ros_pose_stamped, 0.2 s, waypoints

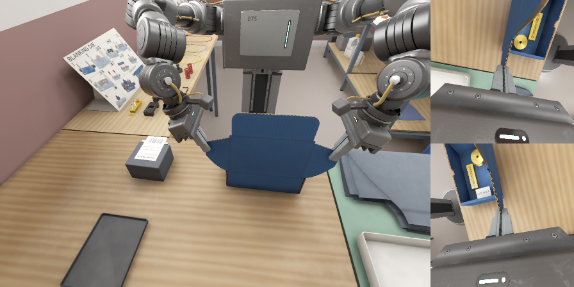R 664 -144 179, 0 42 -91, 100 2 0, 2. L 657 183 186, 1 -28 -96, -100 -1 0, 2. Base. Camera 1053 -21 578, -70 -17 -69, -19 98 -5
right_pose: {position: {x: 0.6637, y: -0.1437, z: 0.1788}, orientation: {x: -0.685, y: -0.697, z: -0.151, w: 0.151}}
right_gripper: {position: 0.0022}
left_pose: {position: {x: 0.6569, y: 0.1827, z: 0.1861}, orientation: {x: 0.705, y: -0.695, z: 0.102, w: 0.098}}
left_gripper: {position: 0.0018}
base: {forward: 0.0000, left: 0.0000, turn_left: 0.000}

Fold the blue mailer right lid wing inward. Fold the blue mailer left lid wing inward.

right_pose: {position: {x: 0.6600, y: -0.1421, z: 0.1786}, orientation: {x: -0.703, y: -0.679, z: -0.153, w: 0.147}}
right_gripper: {position: 0.0000}
left_pose: {position: {x: 0.6543, y: 0.1830, z: 0.1859}, orientation: {x: 0.724, y: -0.676, z: 0.101, w: 0.094}}
left_gripper: {position: 0.0003}
